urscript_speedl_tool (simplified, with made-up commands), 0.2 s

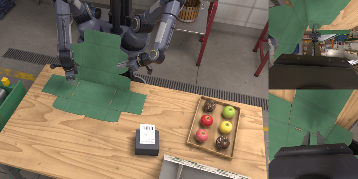R -354 1200 1049, 0 100 0, -22 0 98, 22. L -58 1003 995, -84 51 19, -28 -10 -95, 6. Base. Camera 1246, 2 77 64, 100 -2 0

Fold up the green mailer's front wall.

right: speedl(in_tool([-0.135, -0.049, 0.006, -0.03, 0.01, 1.28]), a=5)
right: rq_move(204)
left: speedl(in_tool([0.132, 0.271, 0.065, 0.16, 1.10, -0.23]), a=5)
left: rq_move(255)
set_base([0.000, 0.000, 0.00])
